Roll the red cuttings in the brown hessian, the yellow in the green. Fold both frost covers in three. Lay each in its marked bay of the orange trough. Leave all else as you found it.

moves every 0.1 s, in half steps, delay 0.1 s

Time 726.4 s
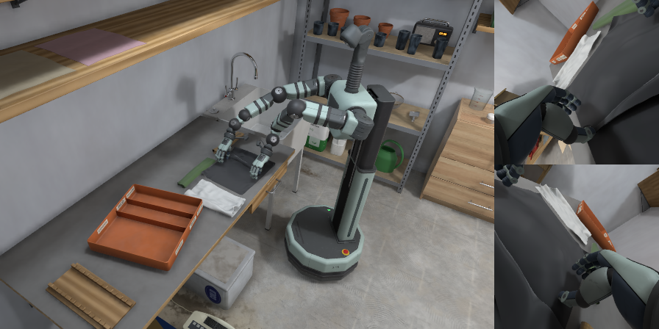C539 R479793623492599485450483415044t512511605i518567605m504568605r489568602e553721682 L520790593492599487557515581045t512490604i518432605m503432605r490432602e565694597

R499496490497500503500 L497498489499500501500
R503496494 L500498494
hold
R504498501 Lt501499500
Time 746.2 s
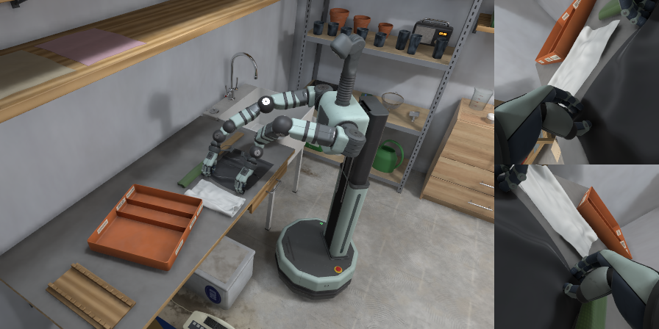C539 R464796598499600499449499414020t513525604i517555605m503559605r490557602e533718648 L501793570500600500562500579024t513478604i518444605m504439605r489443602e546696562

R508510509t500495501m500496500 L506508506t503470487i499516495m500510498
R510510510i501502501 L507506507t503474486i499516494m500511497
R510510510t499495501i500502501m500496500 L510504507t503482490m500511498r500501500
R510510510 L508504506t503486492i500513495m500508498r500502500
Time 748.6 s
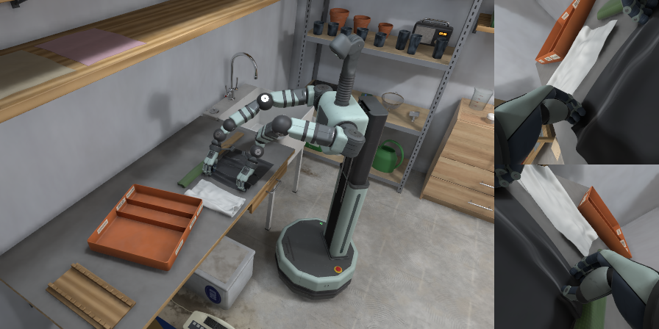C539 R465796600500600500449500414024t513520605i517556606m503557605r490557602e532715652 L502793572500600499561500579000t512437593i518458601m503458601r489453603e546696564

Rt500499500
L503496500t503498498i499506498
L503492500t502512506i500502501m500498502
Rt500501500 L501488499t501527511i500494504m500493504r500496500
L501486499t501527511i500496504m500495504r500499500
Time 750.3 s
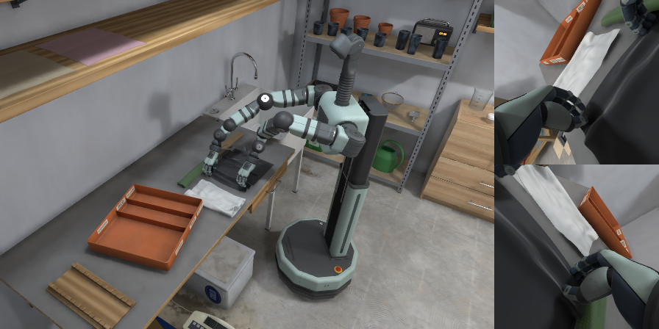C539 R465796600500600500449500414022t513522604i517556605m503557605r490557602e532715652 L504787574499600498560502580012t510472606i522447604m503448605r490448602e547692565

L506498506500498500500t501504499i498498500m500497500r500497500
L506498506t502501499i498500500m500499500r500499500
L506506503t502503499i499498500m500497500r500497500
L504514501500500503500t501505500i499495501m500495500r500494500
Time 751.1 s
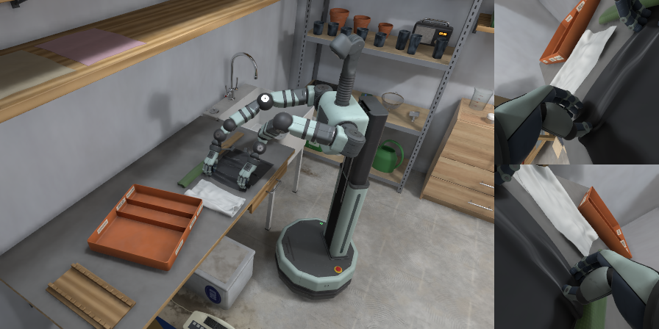C539 R465796600500600500449500414022t513522604i517557606m503557605r490557602e532715652 L505790575498600498560503580030t512482605i519439605m503439605r489439603e547695567

L503508500t501508500
hold
Rt500500501i499500501
hold
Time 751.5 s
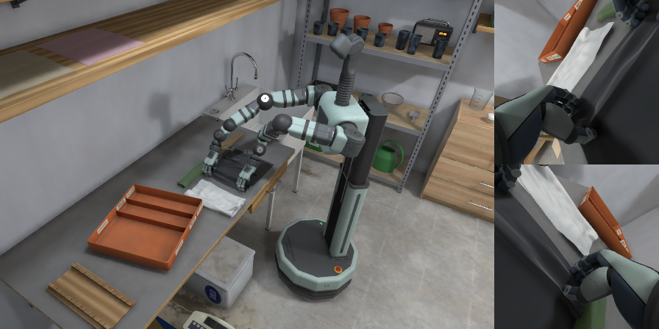C539 R465796600500600500449500414022t513522605i518557605m503557605r490557602e532715652 L505792575499600498560503580051t513493605i518429605m503429605r489428603e547697567

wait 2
Rt499499500
Rt499498500i500502500m500501500r500501500 L503500497
L503504497
L501506499
Rt499497500
R503502500
Rt500499499m500499500r500499500 Lt500499500i500501500
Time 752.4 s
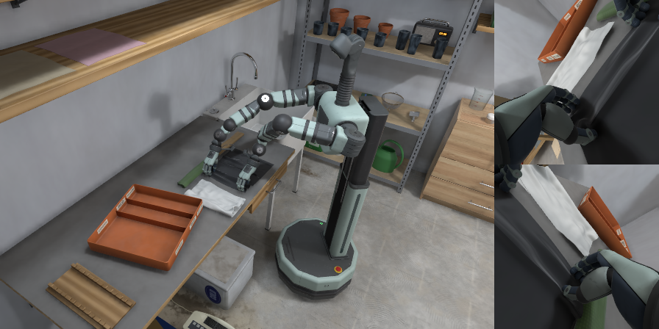C539 R465796600500600500449500414024t512521605i517558605m503557605r490558602e532715652 L505793575499600498560502580052t513493605i518429605m503429605r489428603e547697567

R503504500t500499500i501500500 Lt500497500i500502500m500501500r500504500
R503506500 L504506501t500488499i500506500m501503500r500507500
Rt500501500i500499500r500497500 L504504501t501476497i500513499m501507500
Rt501511497i499494498m500497499r500495500 Lt503463490i499520496m500511498r500505500
Rt502522493i499487496m500494498 L503504497t503463488i499520495m500512497r500505500
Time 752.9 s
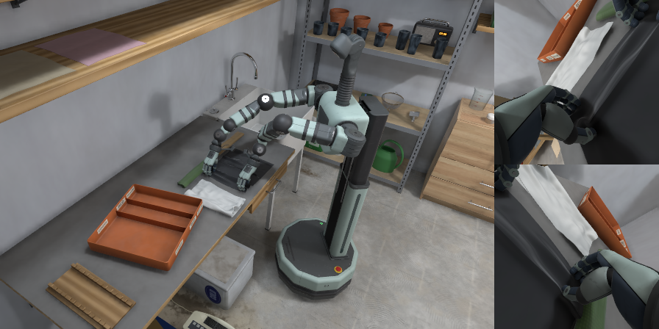C539 R465796600499600500449499414023t513521604i518557605m503557605r490557602e532716652 L505793576499600499560502580043t513488604i518434605m504432605r489433603e547697567

R504506501t504533486i499481493m500491496 L503504500t502477491i500515496m500512498r500506500
Rt503527487i500483494m500491497r500498500 Lt501495498i500505499m500507499
Rt502517491r500497500 L506500503t499507504i500499501m500502501
R506504503t502515493i500487496m501493499r500497500 L506502503t498519506i500492502m500496502r500499500
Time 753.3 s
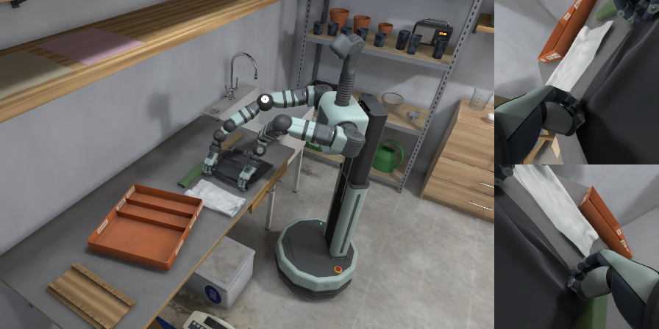C539 R464797600499600500449499414000t515539599i518549603m503551603r490552602e532716652 L505793575498600498559503580001t515460598i517448603m503444603r489440603e547697568

R507506502t501512494i499488496r500497500 Lt498522506i500491502m500495502
Rt500509496i498490497m500495499r500497500 Lt499517504i500490502m500495502
Rt499504499i499492498m500496499r500497500 L503504500t499513502i500491502m500495502
Rt499500501i499495499m500498500 Lt499512502i501492502
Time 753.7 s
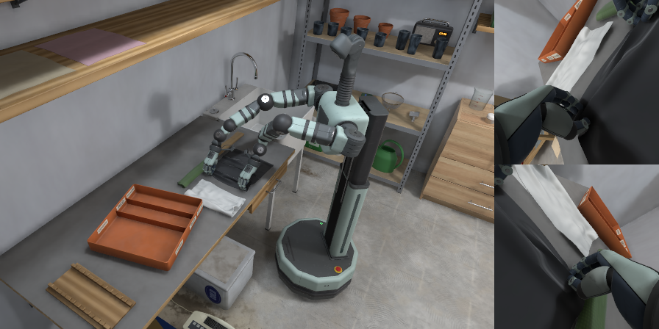C539 R464796600499600499449499414000t515539600i518549604m504550604r490549602e532716652 L505793576498600498559503580020t513475603i517443604m503441604r489439603e547697568

Rt499498502i500496500r500498500 Lt499509502i501494501m500497501r500502500
Rt499497501i500497499m500499500r499500500 L503506503t500504501i500498500m500499500r500503500
R506508503t498495502i500499500m500500501r500502500 L503506503t500495500i500503500m500502500r500506500
Rt498492503i500502501m500502501r500505500 L506504503t502484496i500511498m500506499
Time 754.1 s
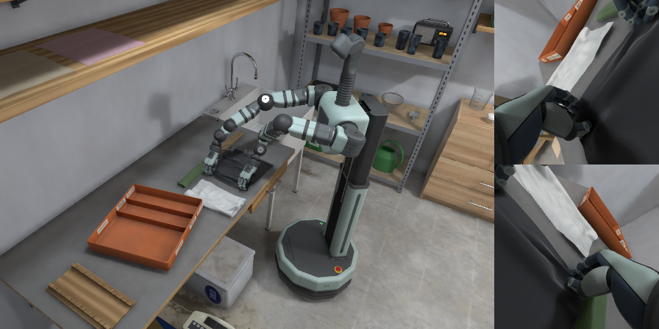C539 R465796600499600499449499414000t514536602i517549604m503549604r490546602e532716652 L505793576498600498559503580027t513478604i518439605m503439605r489440603e547697568

Ri500503501m500501501r500503500 Lt503472489i500518495m500509497
Rt499499500i500501500r500499500 L503504503t504469485i499521493m500511496r500502499
Rt500506498i500497499m500498500r500495500 L503502503i499515495m500510497r500503500
R507506504t500511496i500494498m500496499 L504502501t502484492i499513495r500503500
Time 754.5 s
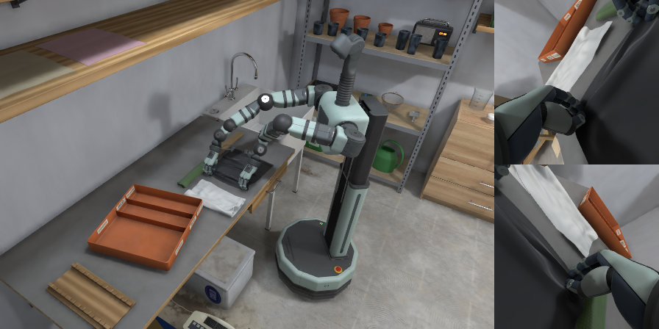C539 R465796600499600499449499414004t514533603i517549604m503549605r489549602e532716652 L506793576498600498559503580000t514460598i518450603m503445603r489445602e547697568

Rt501516493i500490497m500495498 L506504503i500515495m501508498r500504500
Rt502522489i499487495m501492497 Lt502484492i500516494m501508498r500504500
Rt502521489i499487495 Lt502484490m501510497
Rt503524486i499484493m501491497 L506504506t502483490i498518493r500503500
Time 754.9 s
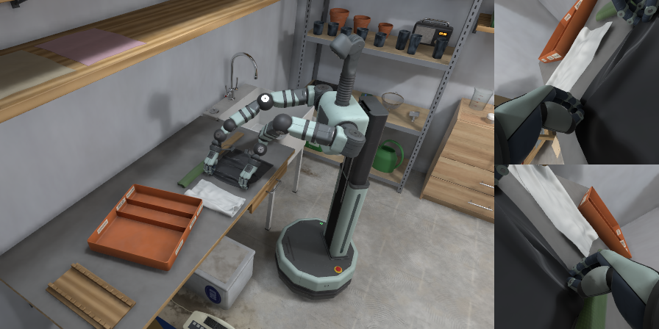C539 R465796600499600499449499414000t514537602i518548604m503548604r489545602e532716652 L506793576498600497559503580000t515457598i519449604m504447604r489449602e547697569

R504508504t503525485i499483492m500490496r500499500 Lm500510497r500503500
R506508503t503526483i498482491 L506506506i497519492
Rt503527483m500490495 Lt501482489m500508497r500502500
Rm501490496r500499500 Li496520492
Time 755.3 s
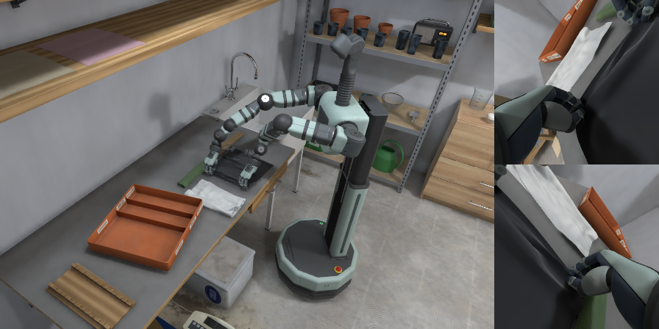C539 R465796600499600499449499414000t515538602i519547604m503547604r489544602e532716652 L506793577498600497559503580000t516457598i520449605m503452603r489453602e547697569

L504504504r500502500
Lt501482489m500506498
Rt502527483r500499500 L504506501t501481489i495521491
L504506501t502481488m501507497r500501500
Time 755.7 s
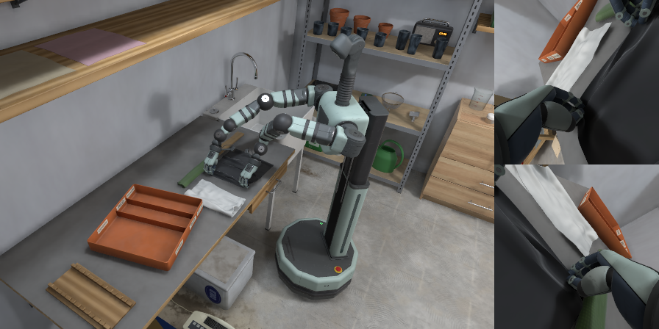C539 R465796600499600499449499414000t516538602i520547604m503546604r489543602e532716652 L506793577498600497559503580000t516456599i521449605m503454603r489455602e547697569

R506506506 Lr500501500
Ri496482492 Lt501480487i495522490
Lr500501500
Ri496481491
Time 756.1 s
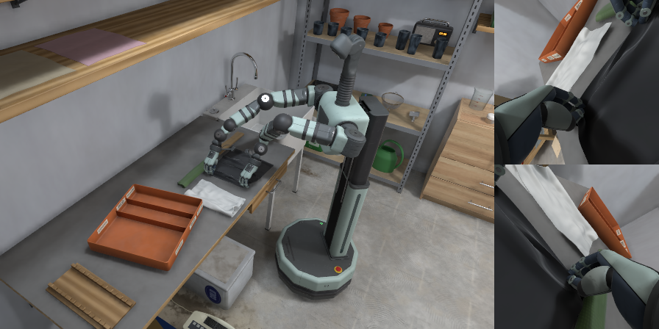C539 R465796600499600499449499414000t515538602i520547604m504547604r489543602e532716653 L506793577498600498559503580000t516456599i521449605m504454603r489456602e547697569

Rt503527483m501489495
Rr500499500
R506502503 L504500501m500508497
R506494503 L504494501
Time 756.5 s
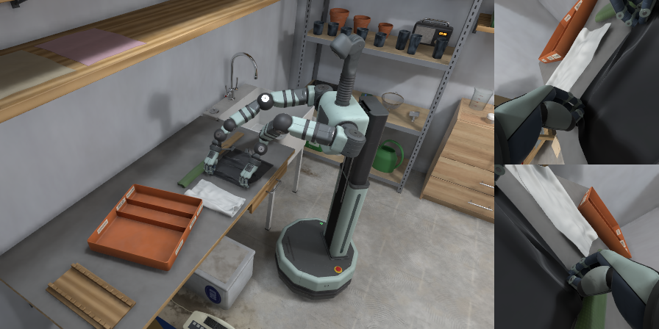C539 R465796600499600499449499414000t515538602i520547605m505547605r489542602e532716653 L506793577498600498560503580000t515456599i520449606m504454603r489456602e547697569

R506480500 L503482500
R506466500 L503470497i496523489r500501500
R506458500i496480490 L504464499
R507458504 L506462503t502480487m501507496
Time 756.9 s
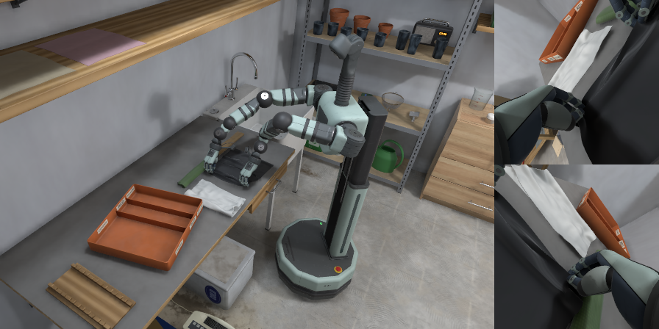C539 R465793601500600500449500414000t515539602i520547605m505545604r489542602e532712655 L506789578499600498560502580000t515456599i520449606m503455604r489456602e548694568

R508460506 L504462504
R508462509 L507466507
R508470509 L507470507
R508476509 L506476506
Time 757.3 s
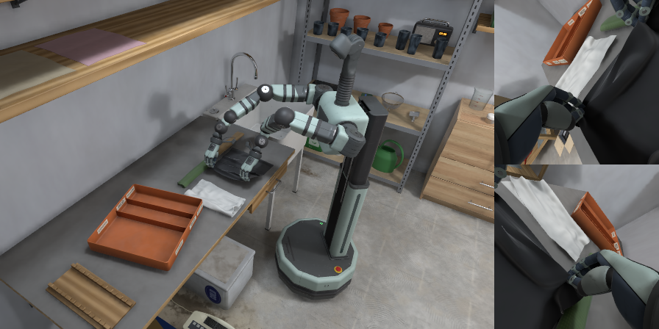C539 R466785602499600500449500414000t515539602i519547605m505545604r489542602e532705659 L507782579499600498560502580000t515455599i520449606m503455604r489457602e549688568

R507486504 L506486503
hold
R503498497
hold
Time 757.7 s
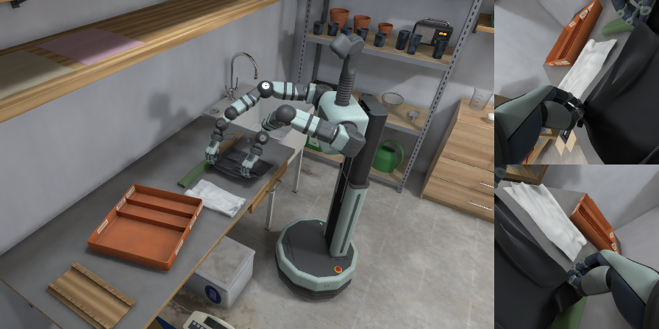C539 R467781603500600500449500414000t515539602i519547605m505545604r489542602e532702661 L508778580499600498560502580000t515455599i520449606m503455604r489457602e550686568

hold
hold
B499498500
B493490500
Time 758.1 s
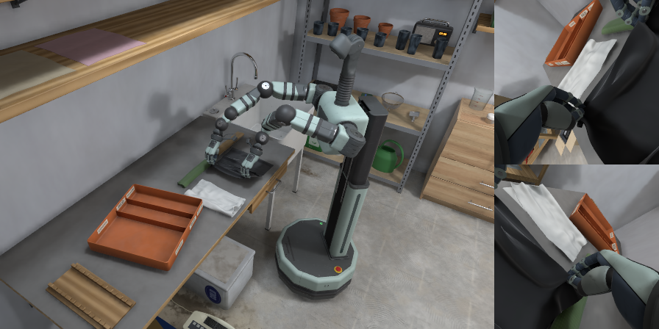C539 R467781603500600500449500414000t515539602i519547605m505545604r489542602e532702661 L508779580499600498560502580000t515455599i520449606m503455604r489457602e550686568

B484478500
B475466500
B470460500
B469459500
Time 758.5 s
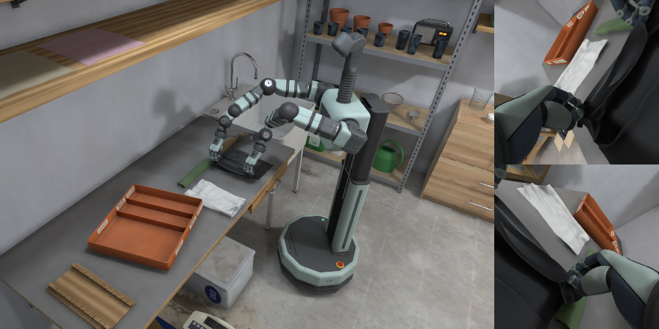C539 R473782613500600500449500414000t515539602i519547605m505545604r489542602e537702670 L514779591499600499559502580000t515455599i520449606m503455604r489457602e555686577

B474465500
B482475500
B492489500
hold
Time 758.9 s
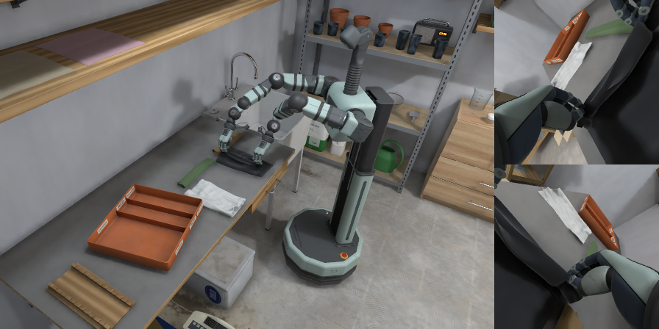C539 R482781631499600499449499414000t515539602i519547605m505545604r489542602e546703686 L523778608498600498560503580000t515455599i520449606m503455604r489457602e564686594

hold
hold
hold
R507494510
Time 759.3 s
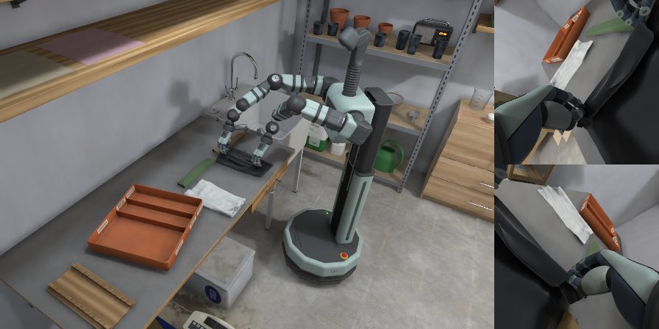C539 R481782628500600500449500414000t515539602i519547605m505545604r489542602e546702686 L522779605499600498560502580000t515455599i520449606m503455604r489457602e564686594

hold
hold
hold
hold
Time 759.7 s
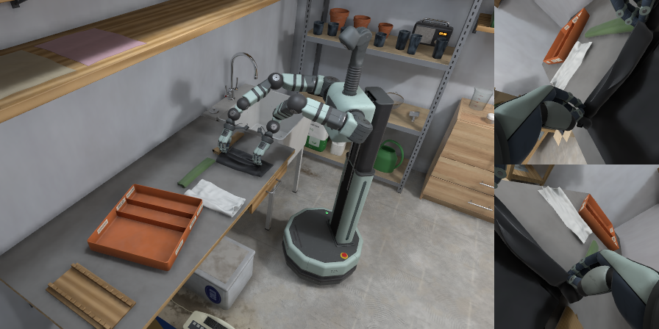C539 R481782629500600500449500414000t515539602i519547605m505545604r489542602e547702687 L523779606499600498560502580000t515455599i520449606m503455604r489457602e564686594

hold
hold
hold
hold
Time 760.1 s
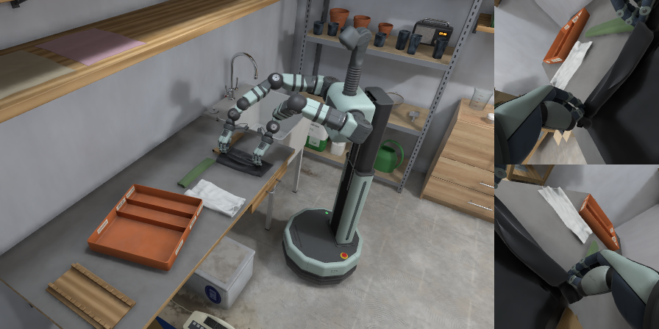C539 R481781629500600500449500414000t515539602i519547605m505545604r489542602e547702687 L523779606499600498560502580000t515455599i520449606m503455604r489457602e564686594

hold
R507500504 L503502497
R511502511 L504508499
R515506519 L504512501
R518510521 L504516501
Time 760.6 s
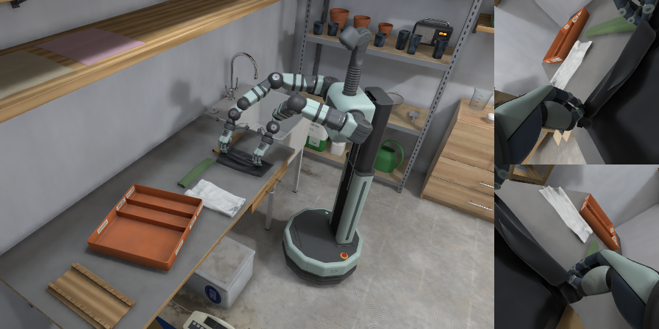C539 R482782630500600500449500414000t515539602i519547605m505545604r489542602e547702688 L523779606499600498560502580000t515455599i520449606m503455604r489457602e564687594

R519514523 L506520500
R519516523 L506520500
R517520520 L506520500
R515522519 L507522502
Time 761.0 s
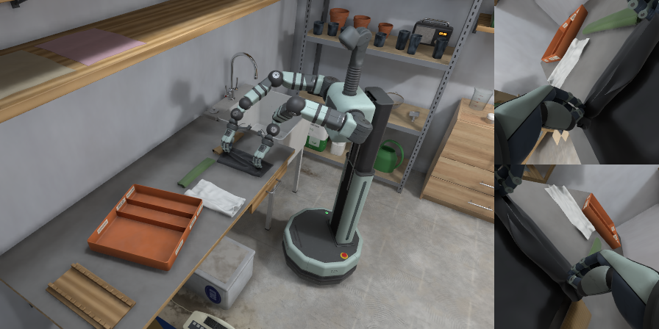C539 R486785635500600500449500414000t515539602i519547605m505545604r489542602e548702694 L523784607499600498560502580000t515455599i520449606m503455604r489457602e564690595

R517524514 L506520503
R513524513 L506518503
R508520509 L506516503
R507516504 L506510503
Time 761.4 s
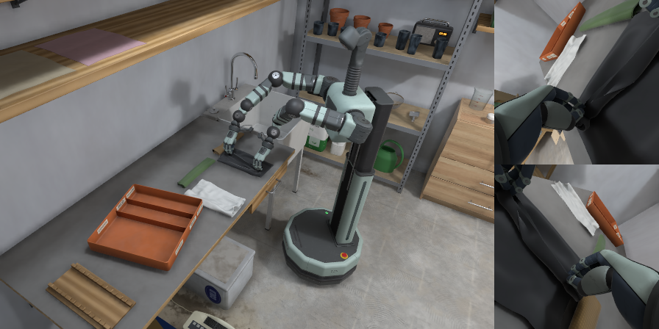C539 R488790639500600500449500414000t515539602i519547605m505545604r489542602e548704697 L524788607499600498560502580000t515455599i520449606m503455604r489457602e563693597

R506508503
hold
L503500497
hold
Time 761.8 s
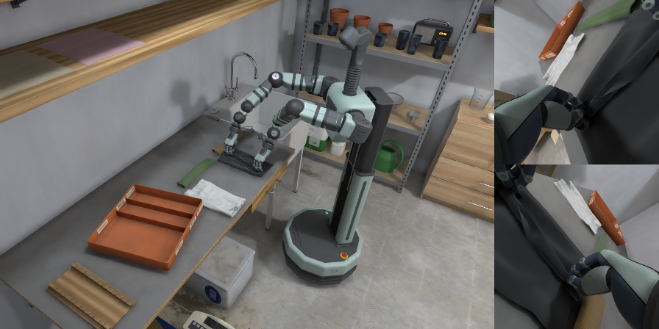C539 R489793640500600500449500414000t515539602i519547605m505545604r489542602e548705698 L524790608499600498560503580000t515455599i520449606m503456604r489457602e563695598

hold
hold
R501498499
R500498497
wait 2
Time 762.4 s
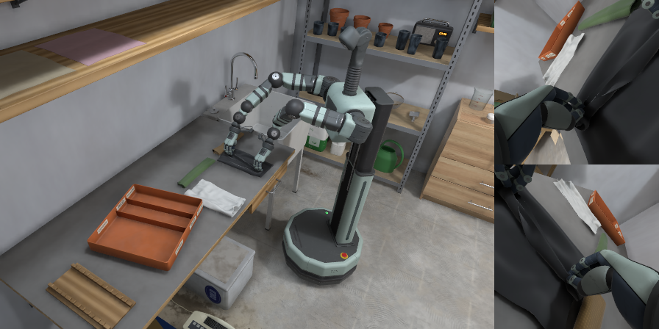C539 R489793640500600500449500414000t515539602i519547605m505545604r489542602e548705698 L524790608499600498560502580000t515455599i520449606m503456604r489457602e563695598

hold
R504498501t502525485i497482491m499491496 L503500500t502482489i496522491m501506497
Rt500513494i497489496m499496498r500503500 Lt500494497i497514495m500502499r500497500
R506498503t498496501i498499499m499502500r500507500 L504500501t498510504i497505499m500497501r500494500
R506500506t498491503i500501501m500503501 L504500501t497515505i497503499m500496501r500494500
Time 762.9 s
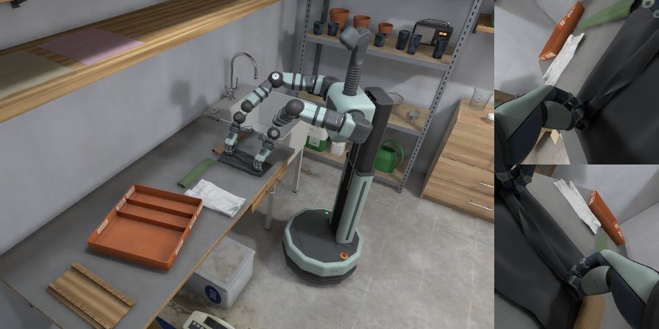C539 R489793640500600500449500414000t514539602i518548605m503545604r489544602e548705698 L524790608499600498560503580000t515456600i520448606m503455604r489455602e563695598

R506500506t498486503i500504500m500508501r500508500 L504500501t497521505i498499499m500491501r500492500
R504498504t499490502i500502500m500505501r500503500 L504500501t497519505i498503499m500494501r500498500
R506496503t500493500i500504499m500505500r500505500 L504498501t498515502i499498499m500492501r500496500
R506498503t500499500i500501500m499500500r500501500 L504498501t500503500i500499500m500498500r500498500
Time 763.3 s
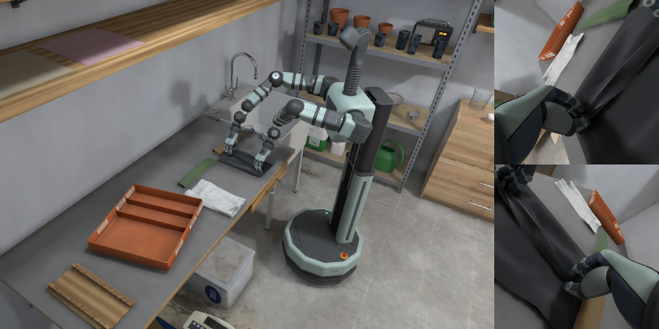C539 R489793642500600500449500414012t512527605i518551605m503551605r489551602e549705699 L525790609499600498560502580013t512475605i517449605m503448605r489449602e563695598

R506498503t500498500i500503500m500503500r500504500 L506498503t500501500i500494500m500495500r500495500
R506498503t500499500m500502500r500502500 Lt501497499i500496500m500498500r500498500
R506498503t500496500i500505500m500505500r500505500 L504498501t500502500i500495500m500496500r500495500
R506498503t500499500i500501500m500501500r500501500 L504498501t500501500i500499500m500499500r500498500
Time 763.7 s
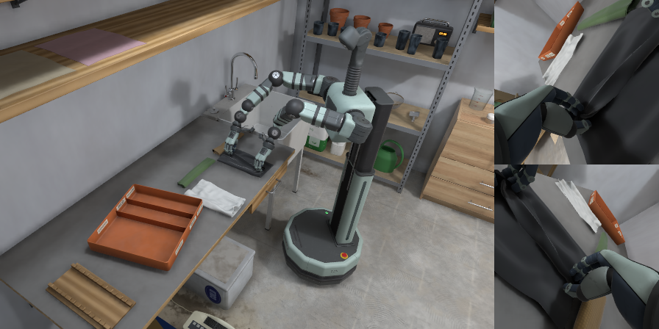C539 R490793643500600500449500414016t512525605i518553605m503554605r489554602e549705700 L525790610499600498560503580020t513476605i517445605m503444605r489445602e564695599

R506498503t500496500i500503500m500503500r500504500 L506498503t500504500i501496500m500497500r500495500
Rt500499500i500501500m500501500r500501500 Lt500501500i500499500m500499500r500498500
R504498501t500496500i500505500m500504500r500504500 L504498501t500504500i500496500m500496500r500496500
Rt500499500i500501500m500501500r500501500 L504498501t500501500i500499500m500499500r500499500
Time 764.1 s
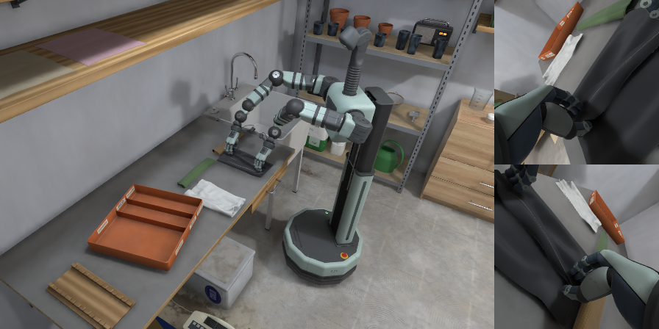C539 R491793643500600500449500414022t512522605i518556605m503557605r489557602e549704701 L526790610499600498560502580025t512479605i518442605m503441605r489441602e564695599

Rt500496500i500504500m500504500r500504500 L504498501t500505500i500496500m500496500r500496500
R504498499t500499500i500501500m500501500r500501500 Lt500501500i500499500m500499500r500499500
Rt500496500i500504500m500504500r500504500 L504498499t500504500i500496500m500497500r500496500
R503492500t500493500i500506500m500506500r500506500 L504494499t500506500i500494500m500494500r500494500
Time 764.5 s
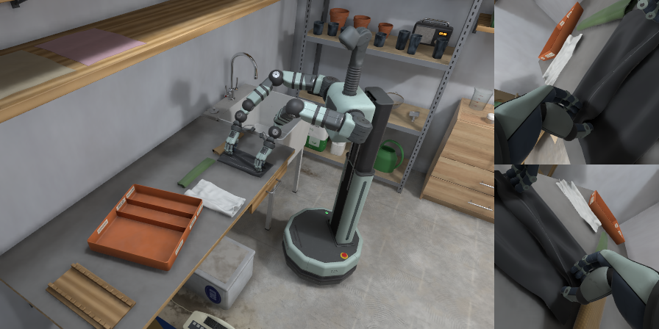C539 R491793644500600500449500414028t512519605i518560605m503560605r489560602e549704702 L526790611499600498560502580031t512482605i517439605m503438605r489438602e564695600

R501474496t501490500i500509500m500509500r500509500 L503478500t500508500i500492500m500493500r500493500
R502456493 L501462499
R500450492 L501456496i500497500
R500452492t500498500 L503458497
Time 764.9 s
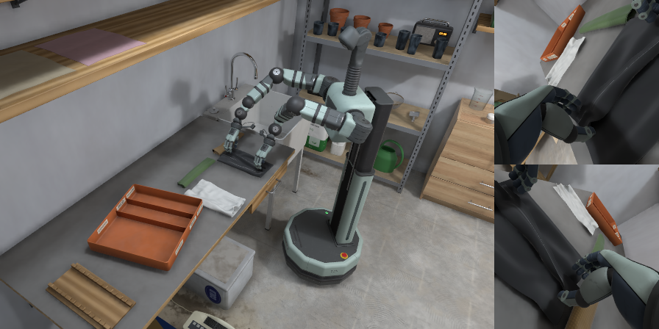C539 R490787643500600500449500414045t513510605i518568605m503568605r489569602e550701702 L526784611499600498560502580045t512489605i517431605m503432605r489431602e564692599

R500460494 L503464497
R501470496 L501472499
R500482497 L501484499
Le504492504
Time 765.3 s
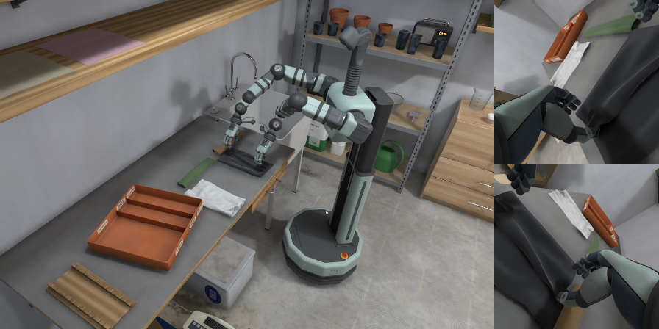C539 R490779642500600500449500414047t513509605i518569605m503569605r489569602e550695702 L526777611498600498560502580047t512490605i518431605m503431605r489431602e566685598

hold
hold
R503500497t500501500 L501498496500508500500
R502500493 L500498494500516500500
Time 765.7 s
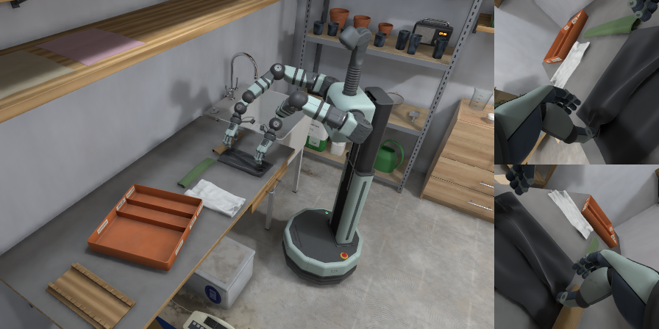C539 R490779642500600500449500414047t513509605i518569605m503569605r489569602e550695702 L526777611499600498560502580047t512490605i518431605m503431605r489431602e566685598

R500502492 L499496493501524499500
R499502490r500499500e496516493 L500496492501530499500t501499500i500501500m500501500
R499502490500502500500i500499500m500499500e495514489 L500494492501532499500
R499504490e495510486 L499494493501534499500r500501500
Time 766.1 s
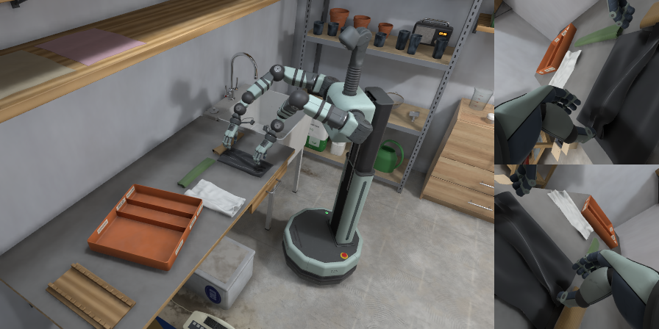C539 R489780640500600500448500414047t513510605i518569605m503569605r489569602e550697701 L525777610499600499575502567046t512490605i517431605m503432605r489431602e566681594

R497502489t500505500i500497500m500498500 L499494493503536500500
R499502490t500501500i500499500m500499500 L499496493503536500500
R499502490 L500498492501536499500
R497502489500502500500 L499496493501534499500
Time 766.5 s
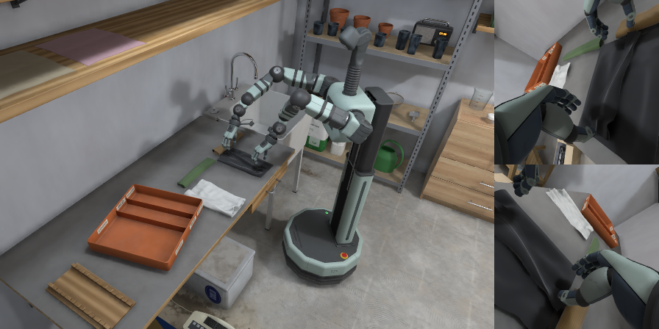C539 R488781638500600500448500415043t513512605i518567605m503567605r489569602e549698699 L524776609500600500590501544045t513489605i517432605m503432605r489432602e566677587

R497502489 L499496493501534499500
R499502490 L499498493500536500500
R499502490 L499498493501536501500
R499504490 L499498493503536500500
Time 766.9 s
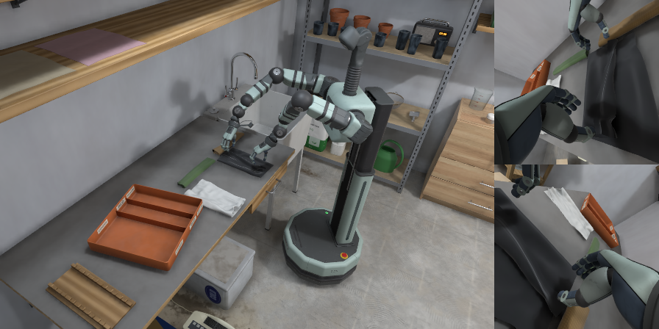C539 R487781636500600500447500415044t513511605i518567605m503567605r489569602e548699697 L523776608500600500598500519045t513489605i517432605m503432605r489432602e567674579

R499504490500502500500 L499500493501536499500
R499502490 L500500492500534500500
R499502490 L499498493500534500500e504506449
R499502490 L497498494500536500500
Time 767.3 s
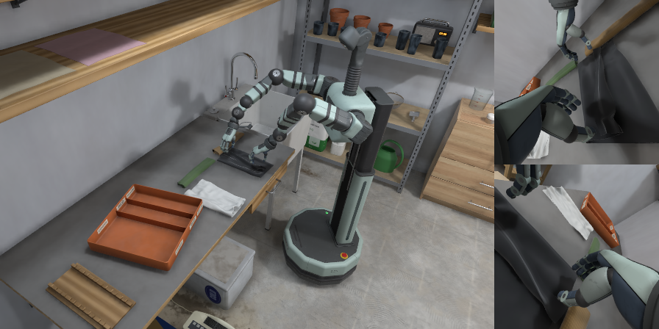C539 R486782634500600500446500416044t513511605i518567605m503568605r489569602e548700695 L523776606500600500600500492045t513489605i517432605m503432605r489432602e567673569

R499502490501502501500 L499500493500536500500
R499502490 L499500493501536501500
R499504490 L497500494503536500500
R499504490 L497500494501536499500
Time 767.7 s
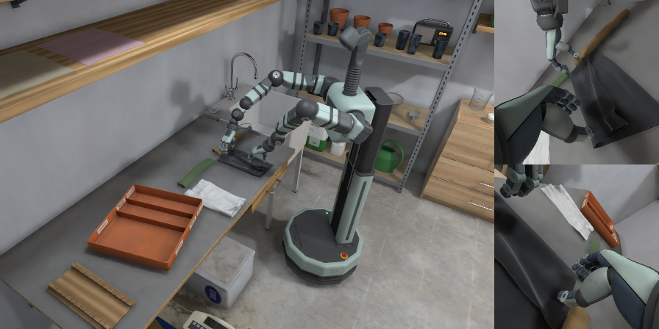C539 R485783632500600500446500416044t513511605i518567605m503568605r489568602e547701693 L522776605500600500594500465045t513489605i517432605m503432605r489432602e569674559

R497502491500502500500 L497500494500536500500
R497502491 L500502494500536500500
R497502491 L500502494500536500500
R500502492 L497504494500536500500
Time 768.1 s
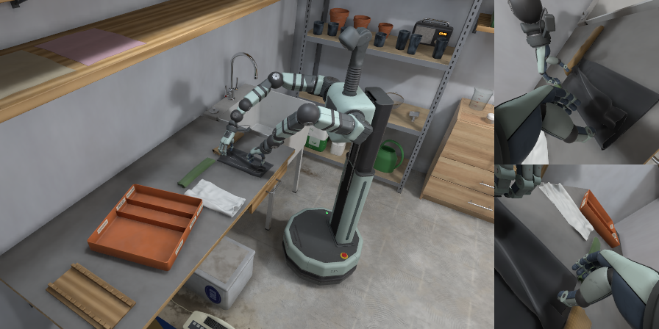C539 R484784630500600500445500417044t513511605i518567605m503567605r489568602e547702689 L521777603500600500579500439045t513489605i517432605m503432605r489432602e570676552

R500502492 L496504493500536500500
R497504491500502500500 L497506494500536500500
R497504491 L499506496501536501500
R499502490 L499506496503536500500
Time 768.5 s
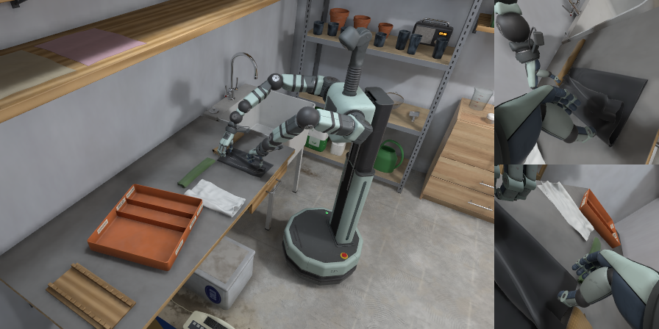C539 R483785628500600500444500417044t513511605i518567605m503567605r489568602e547703687 L520778602500600500562500422045t513489605i517432605m503432605r489432602e570678551

R499502493 L497506494501536499500
R500502492500502500500 L497508494500536500500
R497502491 L499506496500536500500
R497502491 L499506496500534500500
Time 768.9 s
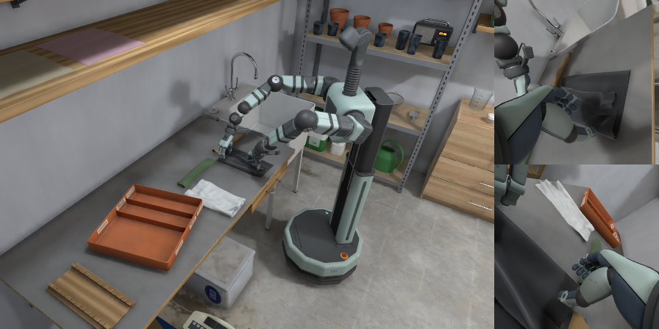C539 R482786626500600500444500417044t513511605i518567605m503568605r489568602e546705685 L519779601500600500538500408045t513489605i517432605m503432605r489432602e568681551

R499504493 L497506494500534500500
R500502492 L497506494500536500500
R500502492499502501500 L499508496501536501500
R499502493 L499508496501536501500
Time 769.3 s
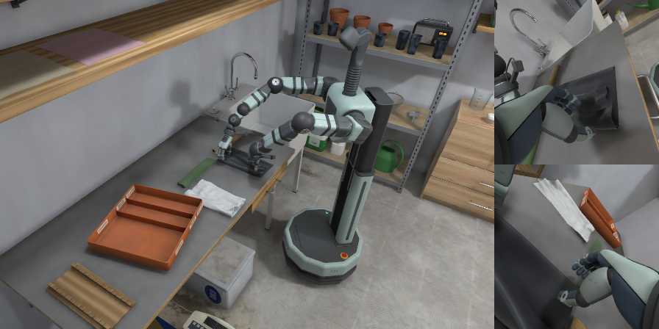C539 R481787624500600500443500417044t513511605i518567605m503568605r489568602e546706682 L518781599500600500512500401045t513489605i517432605m503432605r489432602e566685553

R497504491 L499510496500536500500
R499504490 L499508496500534500500
R499502493500502500500 L499508496500534500500
R500500494 L499508496500532500500
